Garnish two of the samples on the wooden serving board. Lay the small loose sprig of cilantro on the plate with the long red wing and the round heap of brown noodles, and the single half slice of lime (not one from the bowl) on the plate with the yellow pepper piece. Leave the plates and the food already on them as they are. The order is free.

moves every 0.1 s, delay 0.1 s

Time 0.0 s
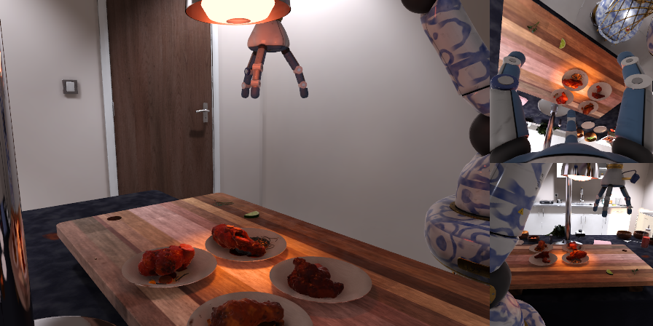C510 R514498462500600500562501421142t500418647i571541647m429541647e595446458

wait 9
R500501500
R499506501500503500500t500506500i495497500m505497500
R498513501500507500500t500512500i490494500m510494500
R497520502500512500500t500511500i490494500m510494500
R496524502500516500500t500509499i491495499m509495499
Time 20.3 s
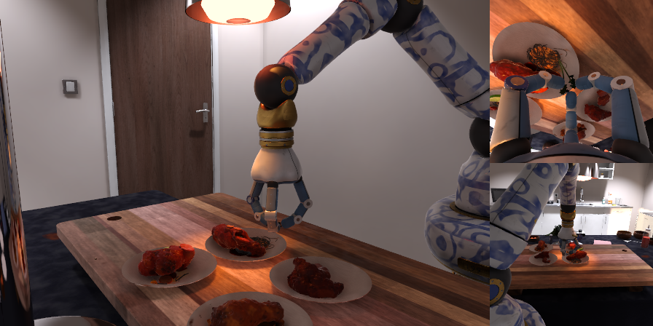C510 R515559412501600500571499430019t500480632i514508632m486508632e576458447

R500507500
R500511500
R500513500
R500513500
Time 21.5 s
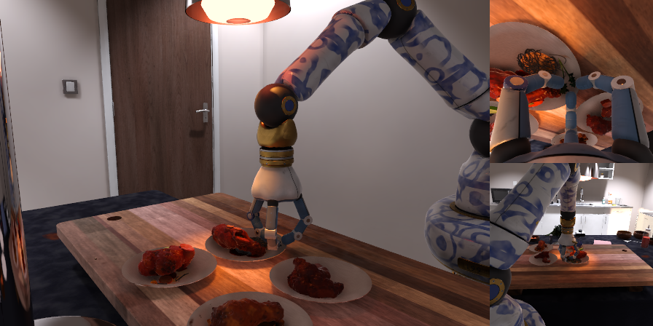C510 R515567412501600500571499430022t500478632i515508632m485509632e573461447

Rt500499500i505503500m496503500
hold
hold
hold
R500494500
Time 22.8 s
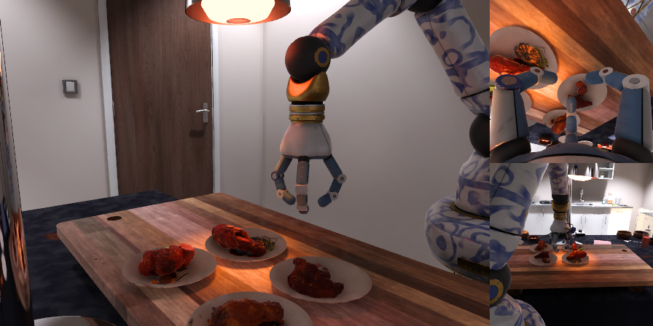C510 R532546409500600500571500430059t500464639i533519641m467519641e596444446

R541485493
R531489495
R521492497
R510496498500500500500
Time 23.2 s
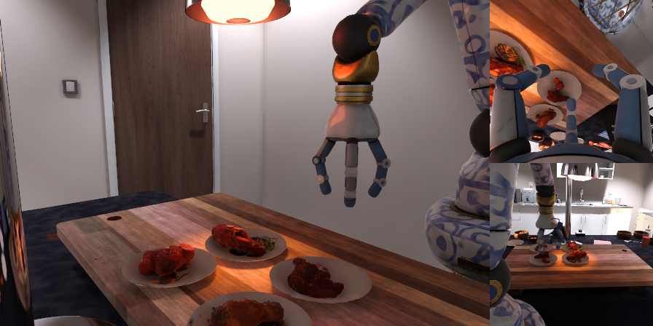C510 R548540407500600501571500430075t500455647i539523646m461523647e610439443

R503499499
hold
hold
R500500500
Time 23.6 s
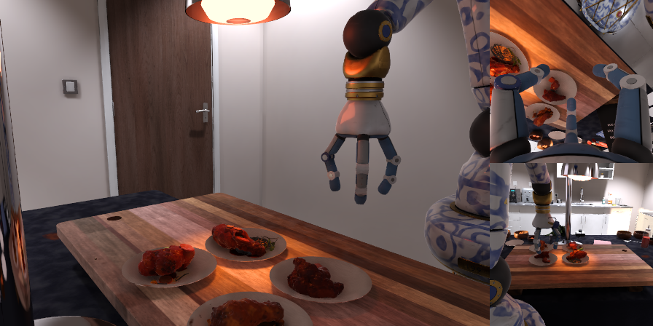C510 R549539406500600501571500430075t500454647i539523646m461523647e611439443

hold
hold
hold
hold
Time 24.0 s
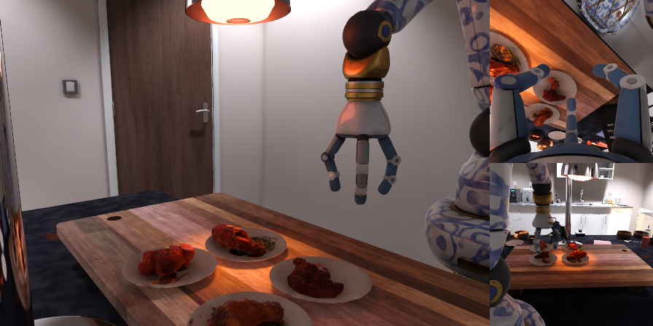C510 R550539406500600501571500430075t500454647i539523646m461523647e611439443

hold
hold
hold
hold
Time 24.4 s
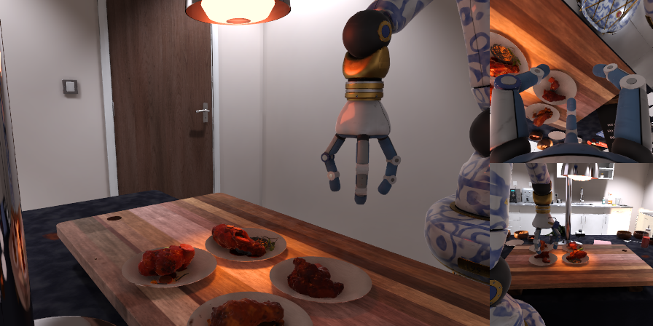C510 R549539406500600501571500430075t500454647i539523646m461523647e611439443

done
